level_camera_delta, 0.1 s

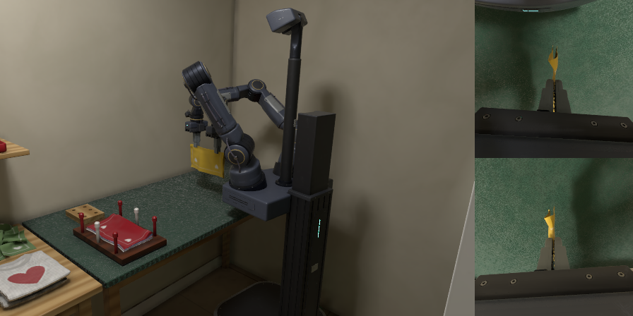R -191 426 1749, 0 100 0, 73 0 68, 2. L -79 424 1634, 0 100 -1, -73 0 -69, 2. Base. Camera 680, 1 27 96, 100 -4 0

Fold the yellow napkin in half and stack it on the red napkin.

R500499499500500500499 L500500499500500500498 B500500500
